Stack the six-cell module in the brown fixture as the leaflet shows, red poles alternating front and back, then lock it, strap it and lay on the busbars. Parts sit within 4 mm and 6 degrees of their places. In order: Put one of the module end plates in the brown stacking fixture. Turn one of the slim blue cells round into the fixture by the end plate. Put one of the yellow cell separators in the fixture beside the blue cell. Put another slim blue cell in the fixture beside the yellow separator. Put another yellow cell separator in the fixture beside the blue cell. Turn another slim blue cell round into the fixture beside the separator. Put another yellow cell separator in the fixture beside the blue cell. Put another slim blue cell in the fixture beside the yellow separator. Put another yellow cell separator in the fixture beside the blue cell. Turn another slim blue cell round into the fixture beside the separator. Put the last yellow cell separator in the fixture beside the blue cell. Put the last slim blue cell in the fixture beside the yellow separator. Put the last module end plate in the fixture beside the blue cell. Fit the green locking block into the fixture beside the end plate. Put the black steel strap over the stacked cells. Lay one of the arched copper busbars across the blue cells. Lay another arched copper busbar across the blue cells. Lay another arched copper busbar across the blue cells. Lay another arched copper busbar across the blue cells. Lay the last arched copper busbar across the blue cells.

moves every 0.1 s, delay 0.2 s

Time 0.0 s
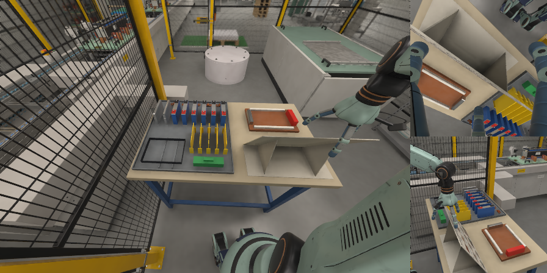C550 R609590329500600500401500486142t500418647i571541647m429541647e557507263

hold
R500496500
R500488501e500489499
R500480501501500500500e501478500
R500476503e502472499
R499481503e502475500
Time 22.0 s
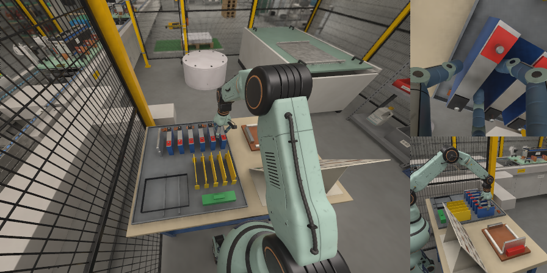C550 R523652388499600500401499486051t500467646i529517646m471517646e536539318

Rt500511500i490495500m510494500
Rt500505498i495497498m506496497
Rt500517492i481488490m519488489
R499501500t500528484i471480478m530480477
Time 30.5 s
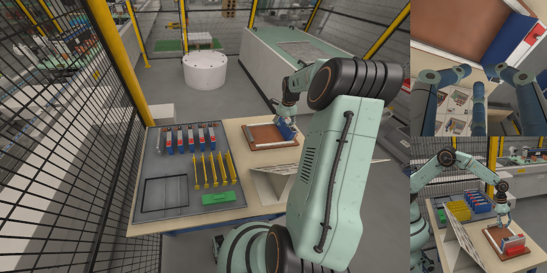C550 R605635385525597503596475513023t500480647i516509647m483510646e566530310

R448501463498500506500t500495503
R449502464499500506500
R448502463499500506500
R448502463498501506500i502501500
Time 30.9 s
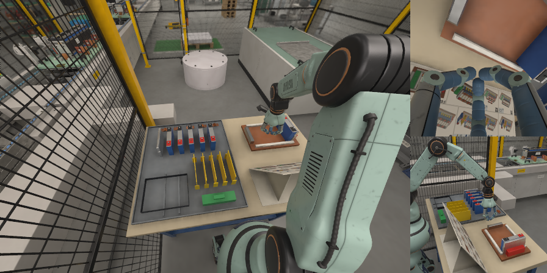C550 R585635371518598503597482514012t500485645i511506645m488506644e559522301

R448502463498501507500
R448503463499500507500
R448506463499500506500
R450509465499500506500
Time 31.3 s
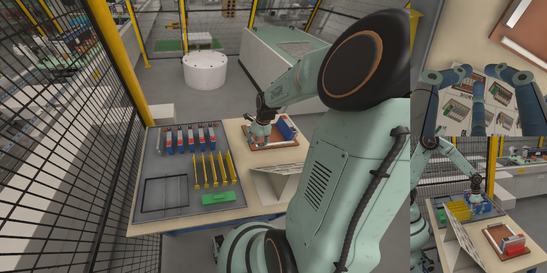C550 R562636355510599502599490513022t500481647i516509647m484509647e551515291

R456511469499500506500
R464511475499500505500
R476508483499500503500
R487505491499500502500
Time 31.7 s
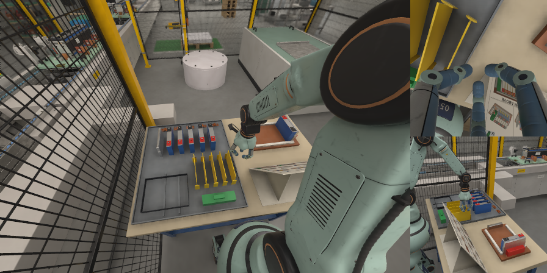C550 R539640339502600501599498514022t500481647i516509646m484509647e545511282

R495502497
hold
hold
R500500500
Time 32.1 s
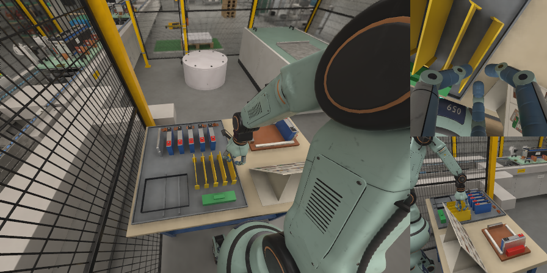C550 R534642335500600500599500514022t500481647i516509646m484509647e544511282

R499505499
R498513499
R498519500499500499500
R499521500
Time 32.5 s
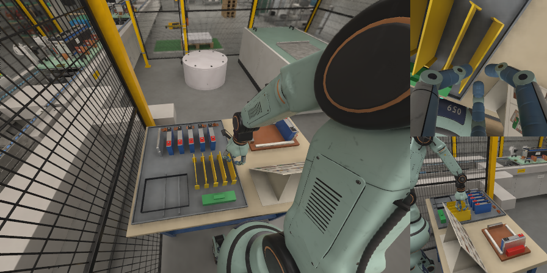C550 R534643335500600500599500514022t500481647i516509646m484509647e544511283

R500516500
R501507500
hold
hold
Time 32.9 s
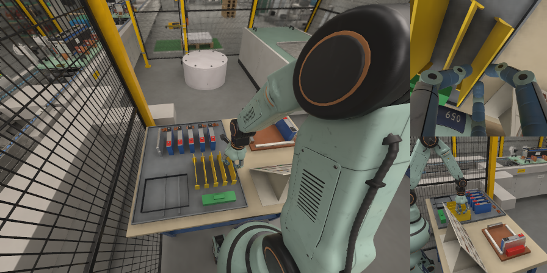C550 R534651335500600499599500514022t500481647i516509646m484509647e542515290

Rt500505500i496498500m504498500
hold
Rt500505500i496498500m505498500
Rt500505500i496497500m505497500
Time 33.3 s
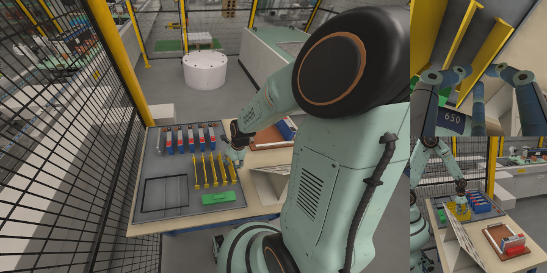C550 R534651335500600499599500514018t500483647i515509647m485509647e542515290

Rt500505500i496497500m505497500
Rt500505500i496497500m505497500
Rt500501500i495497500m505497500
Ri495497499m500500499
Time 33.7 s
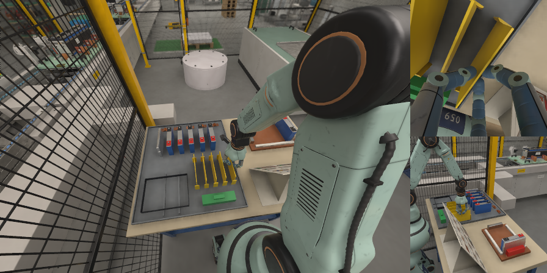C550 R534651335500600499599500514008t500489647i511506647m490506647e542515290

Ri494497499
Rt500508496i493495495m509494495
Rt500520488i480487484m523486484
Rt500530480i470481471m534480471
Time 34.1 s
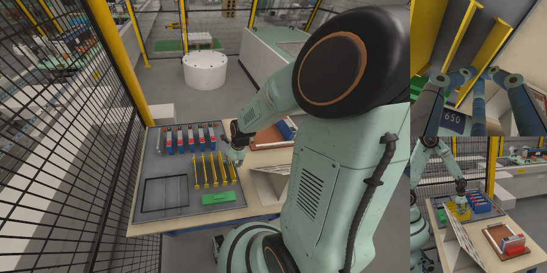C550 R534651335500600499599500514004t500488647i507505647m491506647e542515290

Rt500531477i467480467m534479467
Rt500530478i467480466m533480466
Rt500529479i467480467
hold
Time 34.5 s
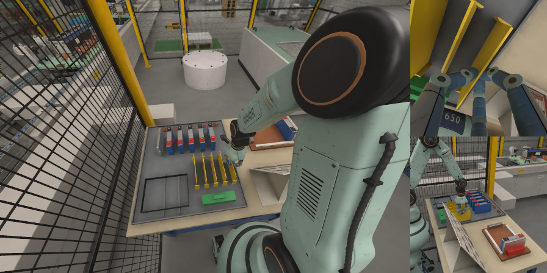C550 R534651335500600499599500514000t500491646i505504646m495504645e542515290

hold
R500492500
R500483501
R505471505
R513464511500500498500
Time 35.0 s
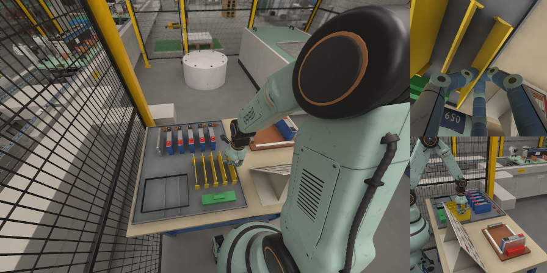C550 R534649335500600499599500514000t500491646i505504646m495504645e543513287

R525465523500500497500
R534472536499499496500
R538484546499499495500
R539494552499500494500
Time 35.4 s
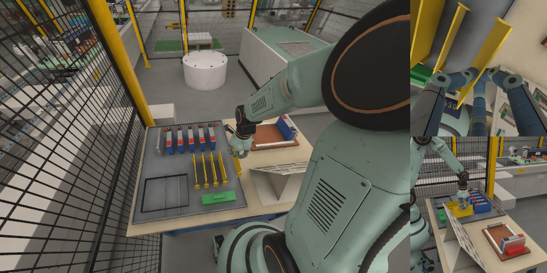C550 R541634343503600500599497514000t500491646i505504646m495504645e547511283

R540500553499500494500
R541501551500500494500
R546501547501500494500
R550501541500499494500
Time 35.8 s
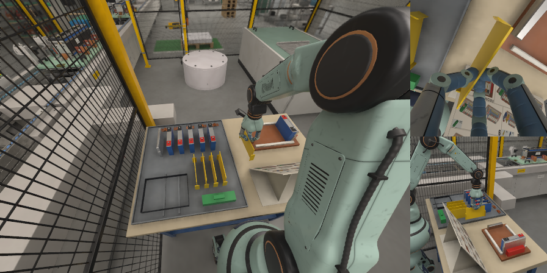C550 R559631364510599497598490515000t500491646i505504646m495504645e551519297

R556501536500499494500
R557502531500500494500
R557505530500500494500
R555508531501499494500
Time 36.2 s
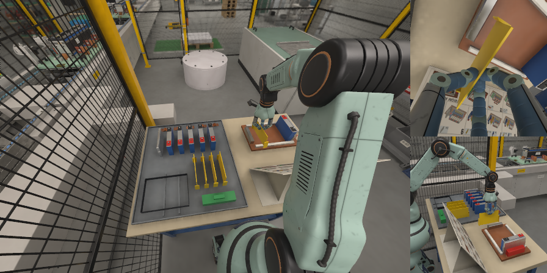C550 R579631379517598497597484515000t500491646i505504646m495504645e557526307

R550513531501499494500
R543516530500499495500
R530515524500500496500
R518511515
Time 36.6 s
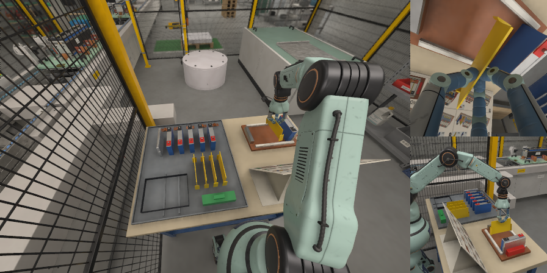C550 R605635394525597496596476516000t500491646i505504646m495504645e568543320

R508505507
hold
hold
hold
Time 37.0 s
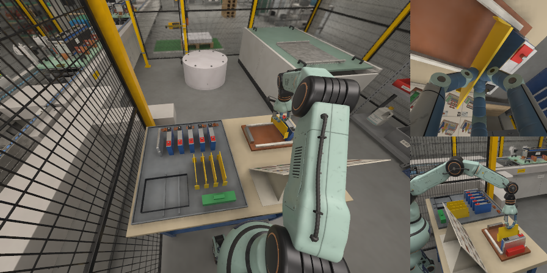C550 R612638399528596496595473516000t500491646i505504646m495504645e571549324

hold
hold
R508505502500502500500
R515509504500503501500
R512510503500502501500
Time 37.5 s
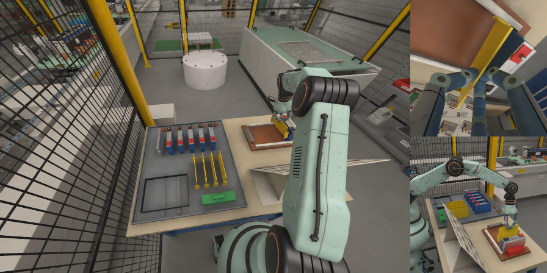C550 R612638400528596496595473515000t500491646i505504646m495504645e571550324

R505507501500501500500
R501506500
R500506500
R500507501
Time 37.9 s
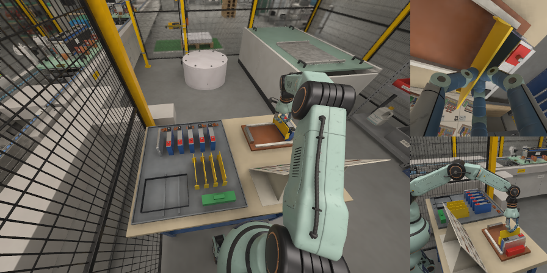C550 R616642400527596495596474513000t500491646i505504646m495504645e573553325

R500508502
R500507502501500500500
R500506500
R502504497504500500500
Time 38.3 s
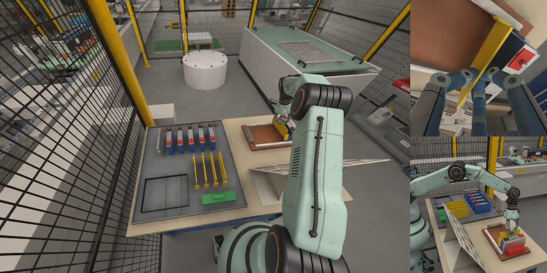C550 R616645401527596495596474513000t500491646i505504646m495504645e574555326

R504503495506500501500
R506502496
R507501499502500501500
R505502500501500500500
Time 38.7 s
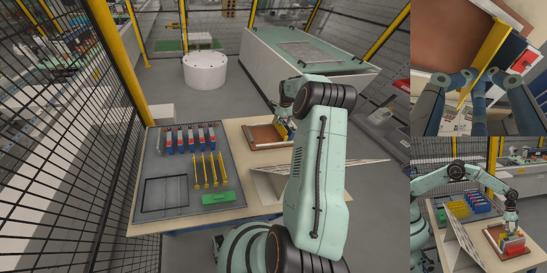C550 R618647400526596501596474511000t500491646i505504646m495504645e575552324

R503501500
R502502500
R501502500t500523485i474484477m526483477
R500502500t500508496i490494494m510494494
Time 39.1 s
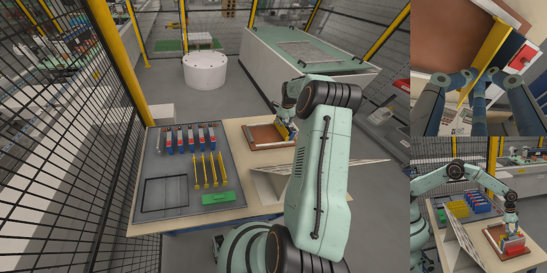C550 R620648400526596502596474511000t500491646i505504646m495504645e575552324

Rt500499500i501500500m499500500
Rt500497500i503501500m498501500
Rt500495500i504502500m496502500
Rt500492500i507503500m493503500
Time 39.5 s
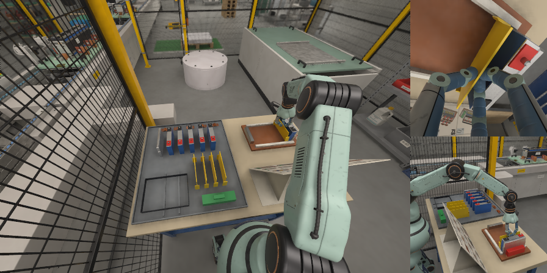C550 R620648400526596502596474511003t500489647i507505646m494505646e575552324

Rt500492500m492503501
Rt500497500i505502501
hold
Ri502501500
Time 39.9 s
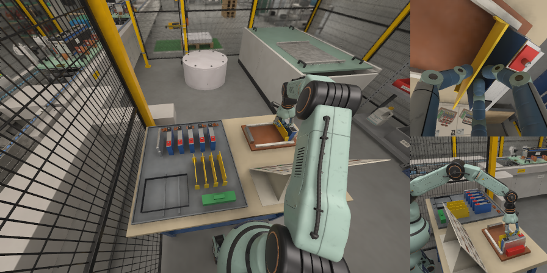C550 R620648400526596502596474511016t500481646i513508646m487508646e575552324

hold
hold
R499497500501500494500
R499494500502500487500
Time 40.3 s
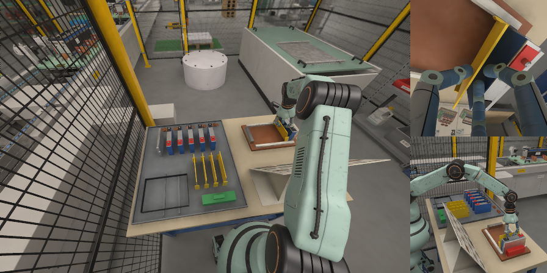C550 R620648400526596502596474511019t500482646i515508646m485509647e575552324

R499492500502500484500
R499492500502500484500
R502494501502500485500
R505495502502499488500
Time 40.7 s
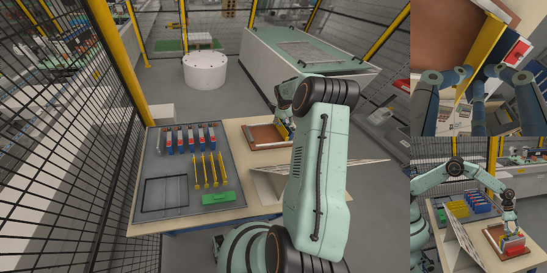C550 R620645400546589504588454510019t500482646i515509646m485509647e570548324

R507497501501499492500
R507498500
R504494500500501502500
R500488500499501507500
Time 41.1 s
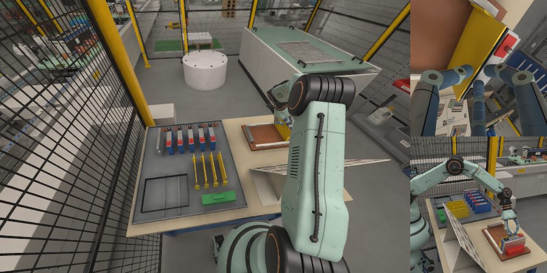C550 R623643400556582506582443510019t500482646i515509646m485509647e568548324

R496484500498500510500
R493484500498500512500t500494500i506503500m494503500
R487488499499500509500t500484500i514508500m485508500
R479494497500500505500m486508500
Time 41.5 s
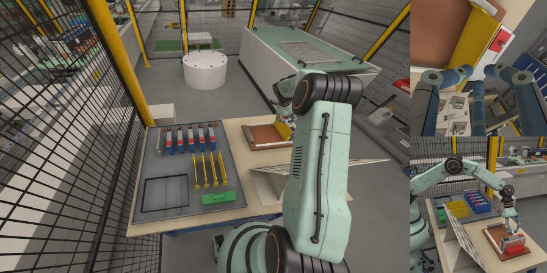C550 R621638400545589504589455510021t500481646i516509646m484509647e570546322

R463497495499500505500
R447496493499500507500
R437497492499499507500
R434499491498499508500
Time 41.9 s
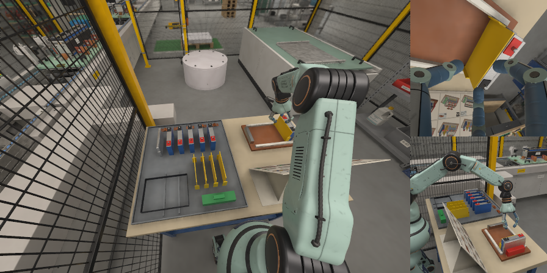C550 R605635398537593504592463511051t500467646i528516646m471517647e564540319

R431500491498500509500
R431501491499500509500
R432502491499500508500
R431502490498500508500
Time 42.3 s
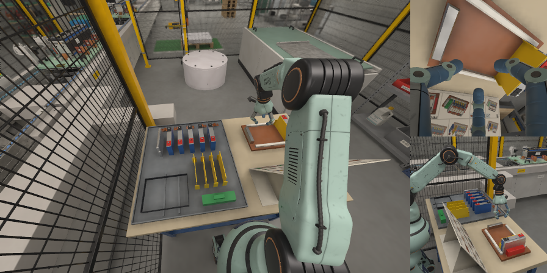C550 R576635394526596503596474512051t500466646i529517646m470517647e553535316

R431501491498499509500
R431502491499499509500
R432504491499500509500
R432506491499500509500
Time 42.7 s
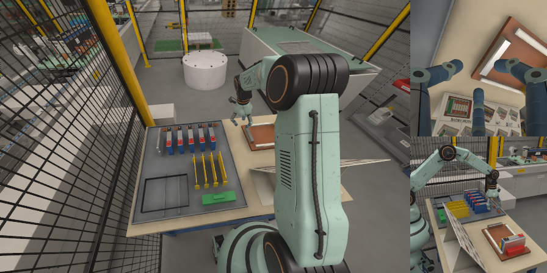C550 R546636391515599502598485513052t500466646i529517646m470517647e543533314

R435510492499500508500
R443513493499499507500
R459511495499499506500
R474507497499500504500
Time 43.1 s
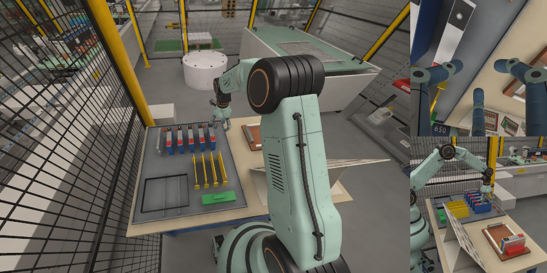C550 R518640387504600500599496514052t500466646i529517646m470517647e533534314

R488504499
hold
R500500500500500501500
hold
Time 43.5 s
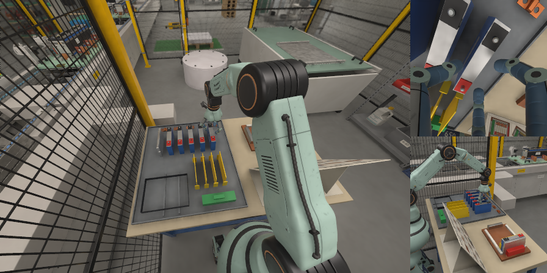C550 R511642386501600499599499514052t500466646i529517646m470517647e531536314

hold
R502510501
R503519501501500500500
R502523501
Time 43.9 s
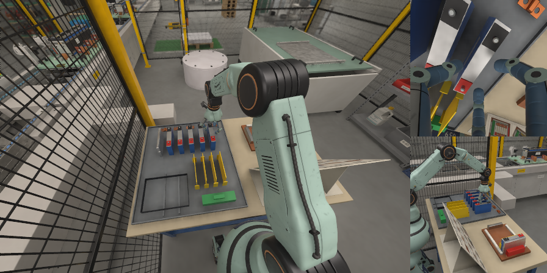C550 R511644386500600499599500514052t500466646i529517646m470517647e531537315

R501521501
R500514500
R500504500
hold
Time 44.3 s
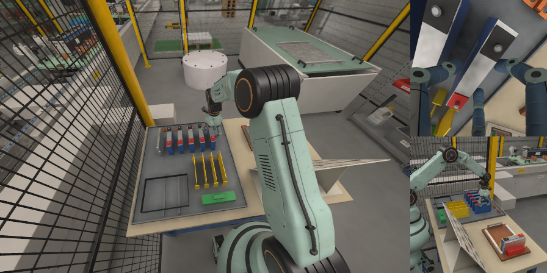C550 R512652387501600500599499514052t500466646i529517646m470517647e530540317

Rt500505500i495498500m506497500
Rt500512500i490494500m511494500
Rm511494500
Rt500509500i490494500m510494499
Rt500506497i494496497m506496496
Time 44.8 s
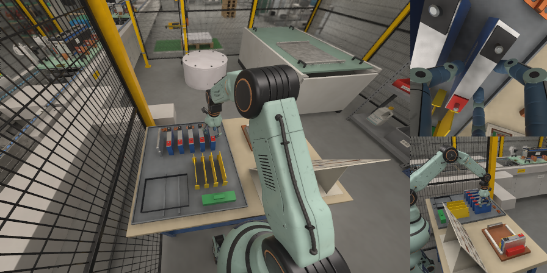C550 R511652387500600500599500514039t500473647i524514647m477514647e530540318

Rt500518491i481488488m519487488
Rt500529483i471481477m529481477
Rt500532481i472480477m528480477
Rt500535480i480480484m521479483
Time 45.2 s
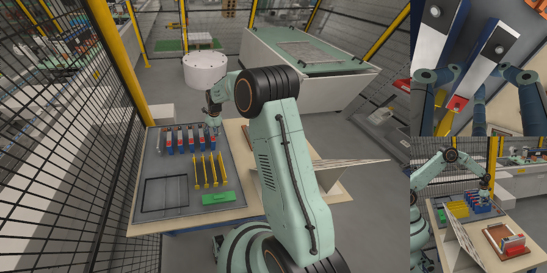C550 R511652387500600500599500514025t500474647i514512643m487511644e530540318

Rt500534481i487479488m514479487
Rt500533482i488478488m513478487
Rt500533481m512477486
hold
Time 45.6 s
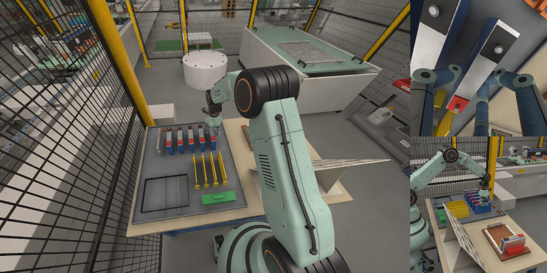C550 R512652387500600500599500514018t500475646i506511641m494511641e530540318

R500498500i489477487m511476486
R500492500i490477488m510476487
R501483500
R507469501500500499500t500534480i492476488m509476487
R518458502
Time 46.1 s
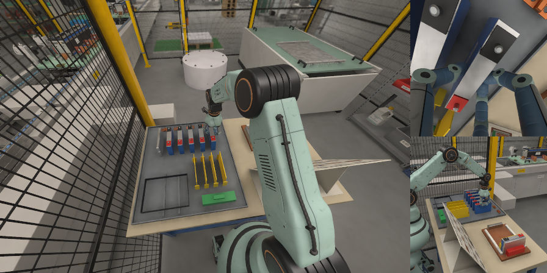C550 R512649386501600500599499514018t500474646i506510641m494510641e531539316

R535459504500500498500i494476489m508475488
R550467506501500496500
R560482508500500495500t500536479i495476489m506475489
R562492508500500496500
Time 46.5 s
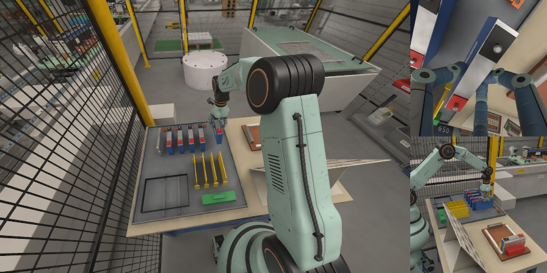C550 R526634388504600501599496514017t500473647i507509641m494509642e538532312

R565497508500500495500i496476490m504475489
R564498508501500495500t500536478i497475490
R564498508501500495500
R565498508501500495500
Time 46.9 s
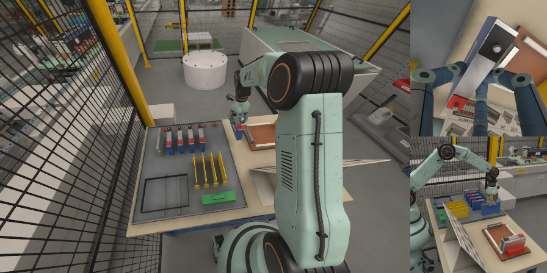C550 R554633392511599501598489514017t500473647i507509641m493509642e548532313

R565498508501500495500
R565499507500500495500t500537478m503475490
R564501508500500495500
R562506508501500495500
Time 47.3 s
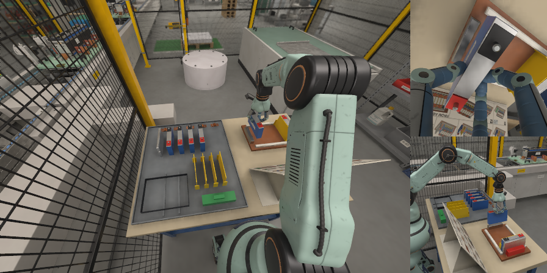C550 R579633395517599502598483514017t500472647i507508641m493508642e556534315

R557512507501500495500i498476491
R551515506501500495500
R536513505
R521508503501499498500
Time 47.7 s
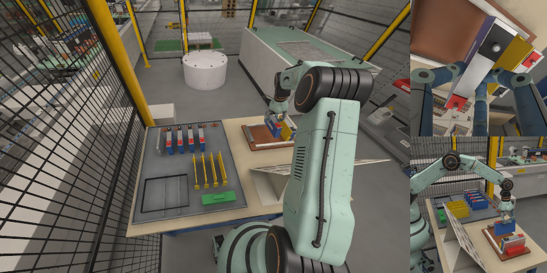C550 R608638398524597502596476514017t500472647i507508642m493508642e569543320

R509503501t500538477m503476490
R502499500500500499500
hold
hold
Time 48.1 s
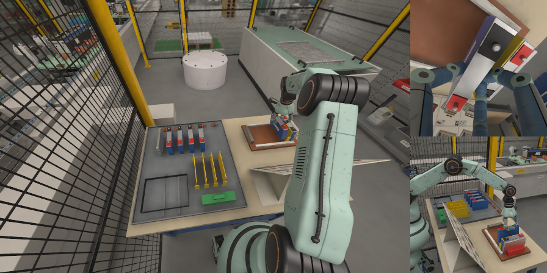C550 R614641399526597502596474514017t500472647i507508642m493508642e572546322

hold
hold
R501501499502500500500
R502505498503501500500
R502509498
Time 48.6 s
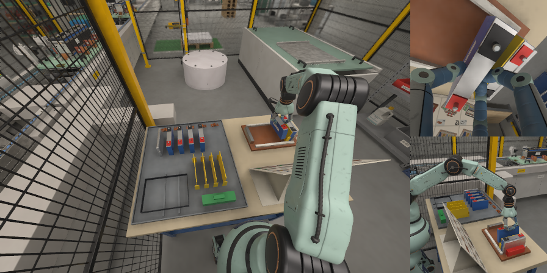C550 R614641399526597503596474514017t500472647i507508642m493508642e572546322

R502510500
R505509500
R508504500
R508500501
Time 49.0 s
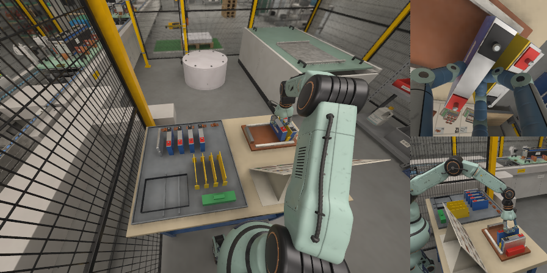C550 R615647399526597504596474513017t500472647i507508642m493508642e573548322

R506499501
hold
R500502499t500531484i497484494m503483493
Rt500511496i499495498m501495498
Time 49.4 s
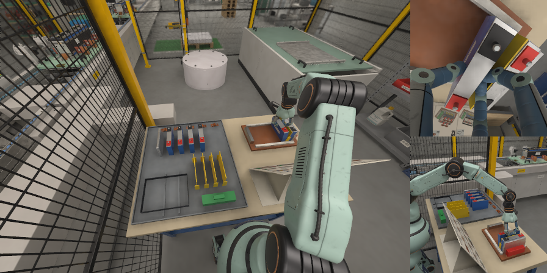C550 R618648399526597504596474513017t500472647i507508642m493508642e575549323

Rt500499500i501500500m499500500
Rt500497500i503501500m497501500
Rt500495500i505502501m495502501
Rt500496499i515506503m484506503
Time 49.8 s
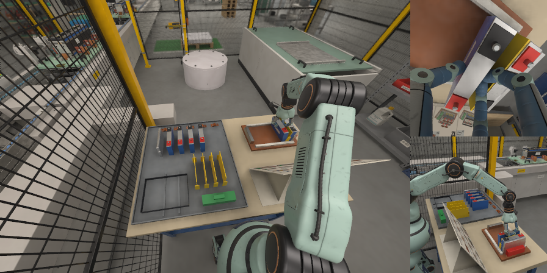C550 R618648399526597505596474513021t500469647i508509642m493509642e575550323

Ri516506504m483506504
Rt500501500i512504503m487504503
Rt500505500i507502502
Rm497501501
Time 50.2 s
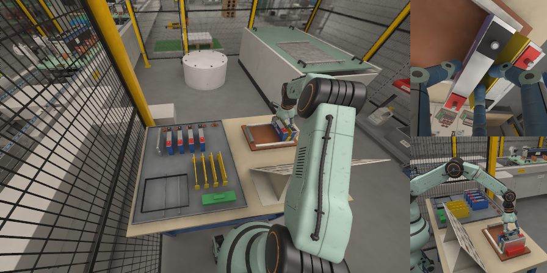C550 R618648399526597504596474513041t500465646i521514645m479514645e575549323

hold
hold
Ri502501501
hold
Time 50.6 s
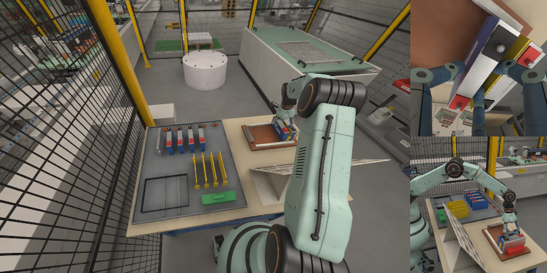C550 R618648399526597504596474513043t500470646i525515646m475515646e575549323

R500499500500500499500m498500500
R500496500500500497500
R500494500501500496500
R500493501501500495500m500500501
